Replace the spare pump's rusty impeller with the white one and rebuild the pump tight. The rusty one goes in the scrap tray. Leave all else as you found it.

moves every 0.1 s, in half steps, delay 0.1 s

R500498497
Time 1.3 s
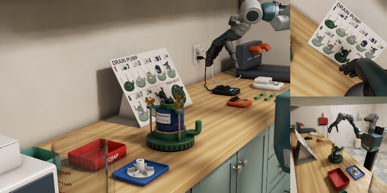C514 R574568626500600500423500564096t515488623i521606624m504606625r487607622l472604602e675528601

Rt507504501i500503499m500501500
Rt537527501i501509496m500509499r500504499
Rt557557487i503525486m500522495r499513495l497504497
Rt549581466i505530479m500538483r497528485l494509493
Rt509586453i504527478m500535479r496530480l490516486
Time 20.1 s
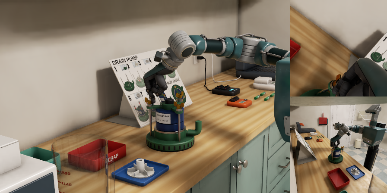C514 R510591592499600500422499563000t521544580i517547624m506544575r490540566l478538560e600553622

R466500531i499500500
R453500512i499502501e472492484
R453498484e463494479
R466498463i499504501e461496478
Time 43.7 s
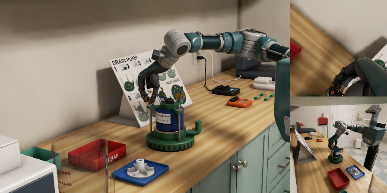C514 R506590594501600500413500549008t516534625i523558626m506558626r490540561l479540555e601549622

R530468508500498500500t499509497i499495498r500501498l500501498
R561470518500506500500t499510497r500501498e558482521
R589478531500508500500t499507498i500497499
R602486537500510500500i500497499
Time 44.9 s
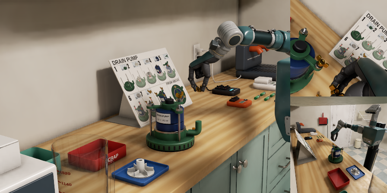C514 R554587613499600501415499552008t515535625i524557626m507558626r489542557l478541552e652552630

R557590522498510499500r500500501
R544598516501510498500l501499501
R529606509501510498500
R519606506500510500500
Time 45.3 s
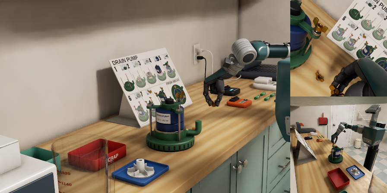C514 R566604618499600500419499558008t515534625i524557626m506558626r490542558l478541553e667560627

R509594502500508500500e507518498
R506574500500506500500t500509498
R501550498
R500532497
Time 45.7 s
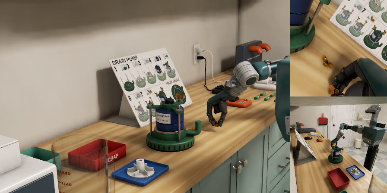C514 R569624619500600500422500563008t515534625i524557626m506558626r490542558l479541553e668564626

R500514497r500500499l500501499
Rt499509497
hold
Rt499510497i499496499m500494498
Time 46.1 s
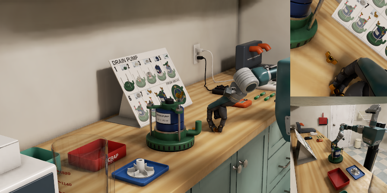C514 R569628619499600500422500563008t514535625i524558626m506558626r490542557l478541552e668565626

Rt500507498i500497499m500496498
Rt500502500i500499500m500499500
R500500497t500499500i500501500m500501500
R500498497t500499500i500502500m500501500
Rt500498500i500502500m500502500
R500496497t500498500i500503500m500503500
R501490496t500494500i500505500m500506500r500500501l500499501
R501470496t500491499i500508499m500509499r500500502l500498504
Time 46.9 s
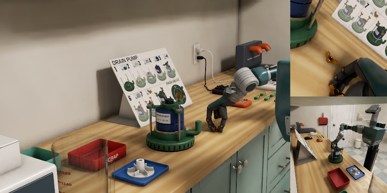C514 R569628619500600500422500563014t514532625i524561626m506561626r490542557l478541552e668565626

R501446496502502501500t500494499i500507500m500506499r501497504l500500503
R495416496502504501500i500504500r501497504l500500503
R491396495500506500500t501500500r500498504l500500503
R481388489500506500500r499501504l501499503
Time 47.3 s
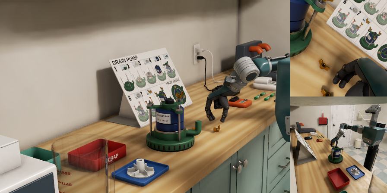C514 R569615619499600500424499564028t514525624i524568625m506568625r491539562l478540556e669563626

R469390484501506498500l501499503e454462514
R453398478501506498500r500500502
R437408475498508499500r500500501
R421426469498508499500
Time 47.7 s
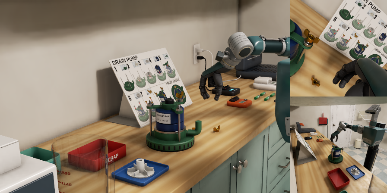C514 R561593616499600501427499568028t515525624i524568625m506568625r490540566l479539559e659556629

R409444465500506500500
R403464462500506500500
R405478463502506501500e392472491
R421492469502506501500
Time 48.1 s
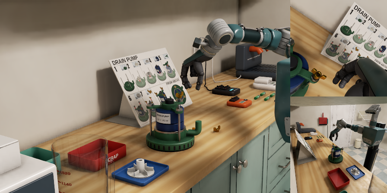C514 R542583610500600500430500572028t515525624i524568625m506568625r490540566l479539560e636549631

R446502477502504501500
R474506488
hold
hold
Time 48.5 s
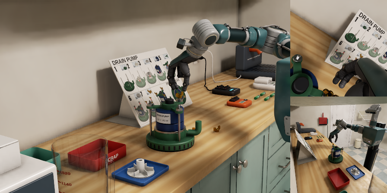C514 R532583606500600500432499573028t515525624i524568625m506568625r490540566l479539560e622546629

R501500496500500500500
R500502494
R500516494500496500500
R501530496501494498500t500503500i500497500m500497500
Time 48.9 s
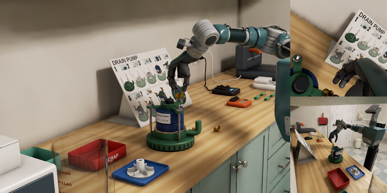C514 R532583606499600500432499573028t515525624i524568625m506568625r490540566l479539560e622546629

R501534498t500505500i500495500m500495500
R500524497500498500500t500505500i500495500
R500512497t500505500i500495500m500495500
Rt500504500i500495500m500495500
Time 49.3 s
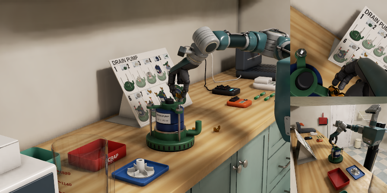C514 R533590606500600500430500571018t515530624i524563625m506564625r490540566l479539560e622549629

Rt500504500i500495500m500495500
Rt500505500i500494500m500495500
Ri500494500m501500500
Rt500502499i500499499m500499499
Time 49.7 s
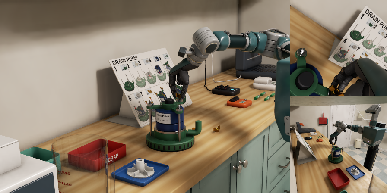C514 R533590606500600500430500571009t516534625i524558626m506559626r490540566l479539560e623550629

Rt500506498i499498499m500497498r500500499l500500499
Rt500507497i499498498m500495498r500500497l500500497
Rt500506498m500496499
Rr500500497l501500497
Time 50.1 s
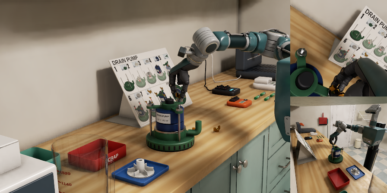C514 R533590606500600500430500571008t516535624i524557625m506559625r490540564l478539558e623550629

R501500496500492500500t500505499r500500497
R501500496498454499500i499498500l501501498
R500498497500420500500e559520511
R501484498500436500500r500501499l500501498
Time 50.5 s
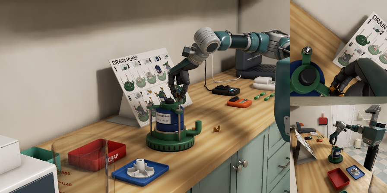C514 R533590606501600500417501555009t515535624i524557625m506559626r490540561l479540555e625551630

R505472497t501507498i500497499m500496498r500501498
R526464494499508502500t500507498
R556468493500524503500i499496499r500501498l500501499
R582480494500532500500i499497499l500501499
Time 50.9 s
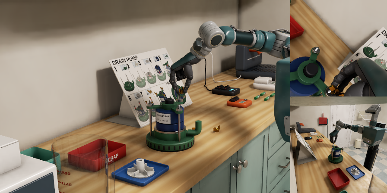C514 R536585606500600500409500542008t516535624i524557625m506559625r490541559l479541553e632551631

R590496493501534498500l500500499
R583524492501536498500r500501499l500500499e555502500
R569550493501538498500e544510501
R549572495498538499500
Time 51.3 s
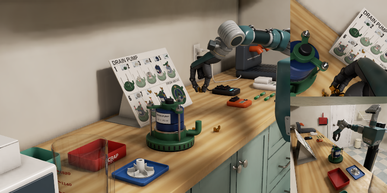C514 R553586605499600500422499563008t516535624i524557625m506559625r490542557l478541552e643550631

R529584496498536499500
R515592497500536497500
R505594497501536498500
R501594496501536498500
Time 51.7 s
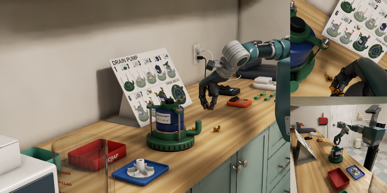C514 R559604605500600500441500581008t516535624i524557625m506559625r490542557l478542552e644556631

R500592497500534500500e463538500
R501584498500530500500
R501572498503524500500
R501552496
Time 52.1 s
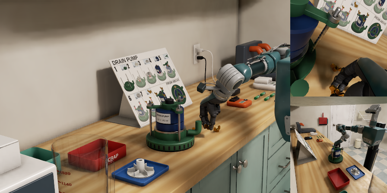C514 R559622605500600499461501592008t516535624i524557625m506559625r490542557l478542552e636564632

R500530497500504500500
R500512497
hold
hold
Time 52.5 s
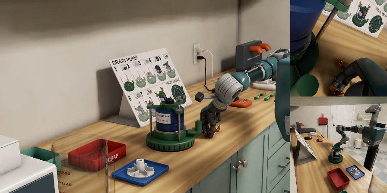C514 R559628605500600500465500594008t516535624i524557625m506559625r490542557l478542552e634568631

R500498497t500506498i500498499
Rt500502500i500499500m500499500
R501496498t500499500i500501500m500501500
R500494497t500499500i500501500m500501500
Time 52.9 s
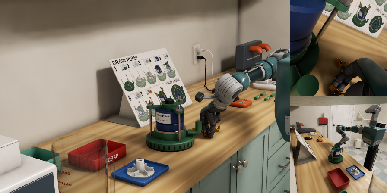C514 R559628605500600500464500593009t516534625i524557625m506559626r490542557l478542552e634568631

Rt500498500i500502500m500502500
R501492496t500498500i500503500m500503500
R501472496t500495500i500507500m500506500r500500501l500499501
R500444497500496500500t500498500i500503500m500501500r500500502l501498503
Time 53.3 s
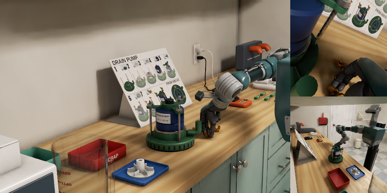C514 R559626605500600500464500593014t516532625i524560625m506562626r490542557l478541552e634568631

R497414497502488501500t500494500i500507500m500505500r500498506l500499502e515452505
R494394495500480500500t500490500i500510500m500509500l501498503
R487384491500476500500t500485500i500515500m500515500r500500504l500499505
R478386489500474500500t500483500i500517500m500517500r500500502
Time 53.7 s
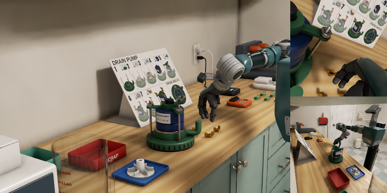C514 R558608604500600500456500590033t516523625i524570625m506571626r490540563l479539555e636559632

R462394483500474500500t500487500i500513500m500513500r500500502
R443404478500476500500e460454492
R421430469501476498500r500500502l501500501e434460488
R405456463500474500500e425472486
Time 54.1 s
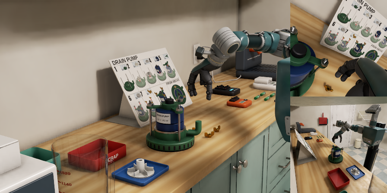C514 R549587601500600500441500580063t515508625i524586626m507586626r490540565l478539559e632550631

R396482461500474500500
R398494463500476500500
R417504468502482501500
R440506478500488503500
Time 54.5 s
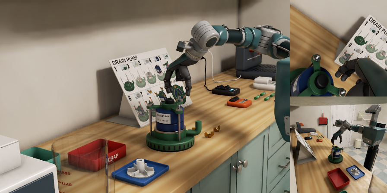C514 R528584594501600500427501569064t515507625i524586625m507586626r490540566l479539560e615546627

R472506489500494503500
R491504495
hold
hold
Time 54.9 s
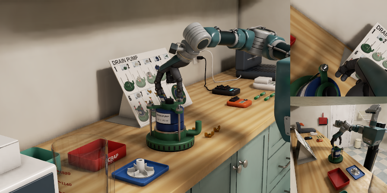C514 R523585592500600500424500566064t515507625i524586625m507586626r490540566l479539560e609547625

R500522497
R500542497500498500500
R500546497
R500532497
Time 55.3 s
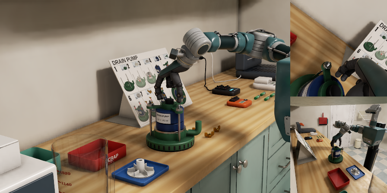C514 R523590592500600500424500565064t515507625i524586625m507586626r490540566l479539560e609549625

R501516496
hold
R500500497
Rt500502500i500497500m500497500
Rt500504500i500495500m500495500
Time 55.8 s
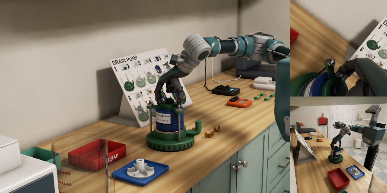C514 R523594592500600500424500565064t515507625i524586625m507586626r490540566l479539560e609552626

Rm500495500
Rt499504500i500495500m500495500
Rt499504500i500495500m500494500
Rt500504500i499500500m500494500
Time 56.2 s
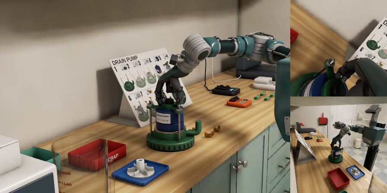C514 R522594592500600500424500565054t515512625i524581626m506580626r490540566l479539560e609552626

Rt500499500i500501500m500500499
Rt501508499i500495499m500495498r500500499l500500499
Rt501519497i499490499m500490497r500500497l500500497
Rt502526495i499486498m499486497l501500497
Rr500500497
Rt501526494i500486498m499485496r500500497l501501497
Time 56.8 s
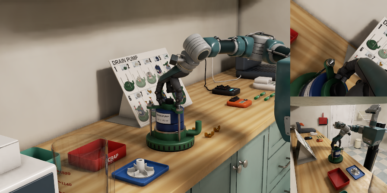C514 R523594592500600500424500565049t516515624i523579625m507578625r491540564l479539557e609552626

hold
Rt501526495r499500497l500500498
Rr499500497l500500498
R501496496e504494501
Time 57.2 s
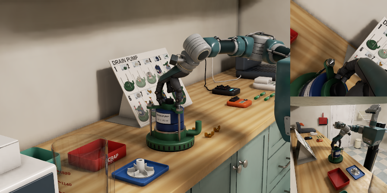C514 R523594592500600500424500565048t516515624i523579625m506578625r490540560l479539554e609552626

R501484496t500526494r500501497l500501498e504490501
R501468496e506480500
R501452496e504476498
R504448501r500501499l500501499
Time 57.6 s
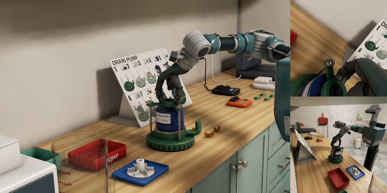C514 R523590592500600500424500565048t515515624i523578625m506578625r490541557l479540552e609549625

R516458521
R532476549
R550488574499502502500t502526495r500502499
R558496589
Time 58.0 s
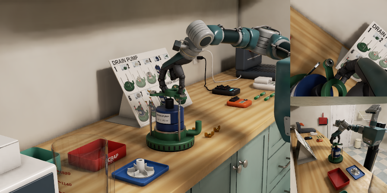C514 R527583599500600500424500565048t514515624i523578625m506578625r490542556l478541551e614546627

R561504592e597518519
R560510590e595514512
R558512589
R558518592500502500500
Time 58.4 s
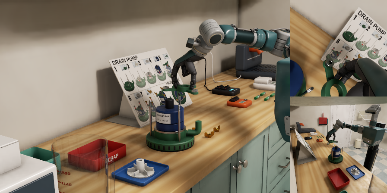C514 R539585619500600500425500566048t514515624i524578625m506578625r490543556l478541551e633550631

R557528591
R557536588
R555546581503502500500
R550554577
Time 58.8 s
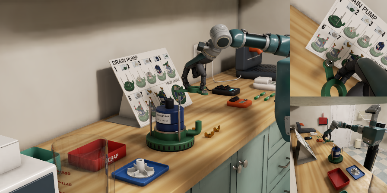C514 R551591638500600499425500566048t514515624i524578625m506578625r490543556l478541551e650555631

R544570569500502500500
R539580559500502500500e542522491
R530594544e531520492
R521596531502502501500e518520494
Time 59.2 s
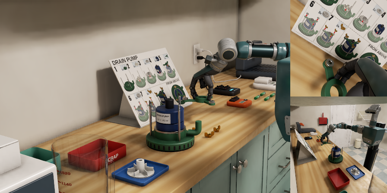C514 R560607652500600500426500567048t514515624i524577625m506578625r490543556l478541551e661561629

R513590516t504526495
R506574505
R501550498
R500530497
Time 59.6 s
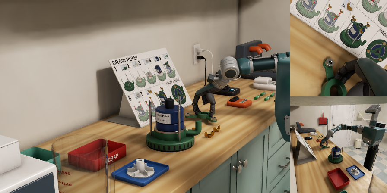C514 R562625655500600500426500568048t515514624i524578625m506577625r490543556l478541551e663565628

hold
R500502497
hold
hold
Rt501514498i500494499m500493498
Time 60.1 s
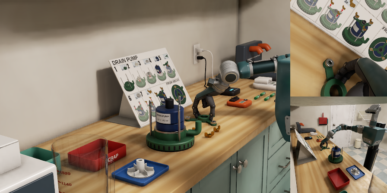C514 R562627655500600500426500568049t515513624i524577625m506578625r490543556l478541551e663566628

Rt500499500i500499500m500499500
R500500497i500501500m500501500
R501494496t500499500i500502500m500502500
R501474496t500499500i500503500m500502500
R500450494t500505500i500498500m500498500r500497510l501498508
R496420489t501516498i499492499m500492498r500497508l501498507
R491404479500498500500t502525496i499487499m500488498r500499503l500499503
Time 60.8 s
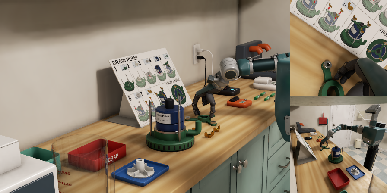C514 R562622655500600500426500568052t515512624i524579625m506579625r490542558l479540553e663565628

R482400466t500499500i500499500m500499500r500500503l500500503
R474406454t499496501i501501500m500502501l500500502
R464416440500498500500t499491502i501503501r500500502e465468507
R459428431m500500501r500500501
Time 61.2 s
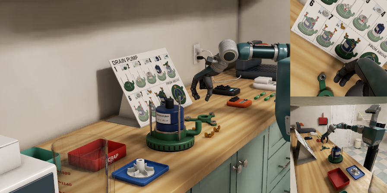C514 R559603650499600500426499567035t515523624i523573625m506573624r490540565l479539559e660561629

R454440421500496497500
R450452417
R446462412
R446468409500498500500
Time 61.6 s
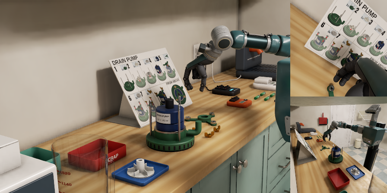C514 R549590635500600500425500566038t515520624i524573626m506573625r490540566l479539559e650555631

R445476408e426476500
R445482408500498500500
R443486407500498500500
R443490407500498500500
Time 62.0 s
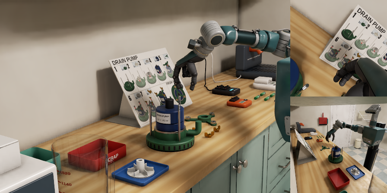C514 R538585617500600500424500565038t515520624i524573626m506573625r490540566l479539559e634550631

R446494409500498500500
R449498415500498500500e419486478
R459502431e437488481
R471506451
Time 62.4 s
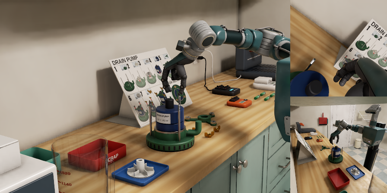C514 R527584598500600500423500564038t515520624i524573626m506573625r490540566l479539559e616548627

R488506474
hold
hold
R500498497
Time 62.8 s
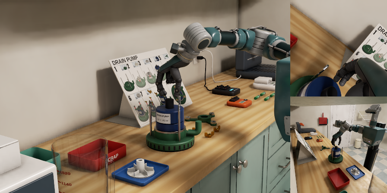C514 R523585592500600500423500564038t515520624i524573626m506573625r490540566l479539559e609547625

R498502496500498500500
R498522499
R500544500502498501500
R500548500
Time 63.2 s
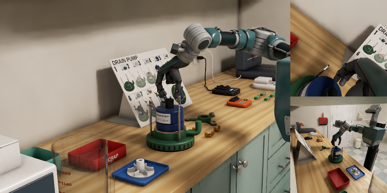C514 R523587592500600500422500563038t515520624i524573626m506573625r490540566l479539559e610548625

R500536497
R500518497
hold
hold
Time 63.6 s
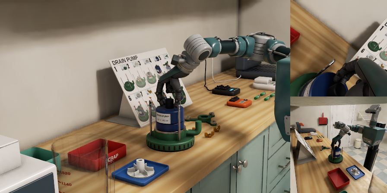C514 R522594593500600500422500563038t515520624i524573626m506573625r490540566l479539559e610552626

Rt500503500i500497500m500497500
Rt500505500i500494500m500495500
Rt500505500m500495500
Rt500505499m500498499
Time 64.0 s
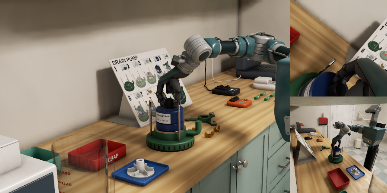C514 R523594593500600500422500563031t515524624i524569626m506570625r490540566l479539559e610552626

Rt501512497i499495498m500495498r500500498l500500498
Rt501517496i499492498m500492498r500500497
Rt502520494i499491497m499491497l501500497
Rt503531488i498485495m499487495r500500497
